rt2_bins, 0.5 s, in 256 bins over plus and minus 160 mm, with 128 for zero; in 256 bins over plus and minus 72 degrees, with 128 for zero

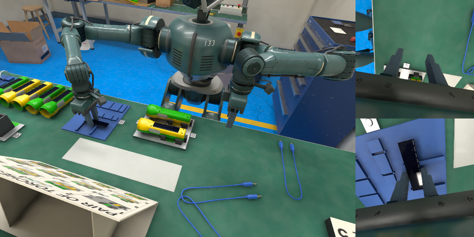R 444 -308 26, -1 1 -100, 100 2 -1, 25. L 367 201 133, 0 0 -100, 100 2 0, 45. Base. Camera 895 145 571, -72 -17 -67, -29 96 6

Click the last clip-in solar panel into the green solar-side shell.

0 127 132 165 127 128 128 208 128 128 128 128 128 128 151 128 128 128
